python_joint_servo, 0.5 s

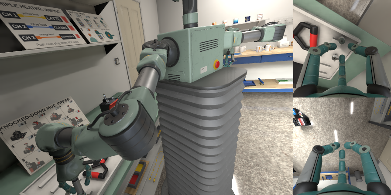R joints 92 129 -87 120 -127 116 137, 104 -589 1094, 0 0 -100, 100 -6 0, 14, tips 0 -15 147, 13 8 146, -13 7 146. L joints 110 135 -121 107 -137 93 127, 59 624 916, 0 1 -100, -100 4 0, 34, tips 0 25 146, 21 -13 146, -22 -12 147. Torso joints 489. Base. Camera -396 589 1372, 76 -53 -38, -61 -78 -15
right.servo_j([1.601, 2.245, -1.520, 2.103, -2.222, 2.022, 2.385])
right.gripper.move(0.014)
right.move_thumb(0.000, -0.015, 0.147)
right.move_index(0.013, 0.008, 0.146)
right.move_middle(-0.013, 0.007, 0.146)
left.servo_j([1.917, 2.355, -2.118, 1.863, -2.384, 1.627, 2.224])
left.gripper.move(0.034)
left.move_thumb(0.000, 0.025, 0.146)
left.move_index(0.021, -0.013, 0.146)
left.move_middle(-0.022, -0.012, 0.147)
torso.move(0.489)
base.move(0.000, 0.000, 0.000)

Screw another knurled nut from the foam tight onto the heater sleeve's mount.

right.servo_j([1.601, 2.249, -1.515, 2.111, -2.221, 2.024, 2.387])
right.move_index(0.013, 0.008, 0.147)
right.move_middle(-0.013, 0.008, 0.147)
left.servo_j([1.918, 2.353, -2.121, 1.856, -2.383, 1.625, 2.221])
left.gripper.move(0.035)
left.move_thumb(0.000, 0.026, 0.146)
left.move_index(0.021, -0.013, 0.147)
left.move_middle(-0.021, -0.012, 0.147)
base.move(0.000, 0.000, -0.001)
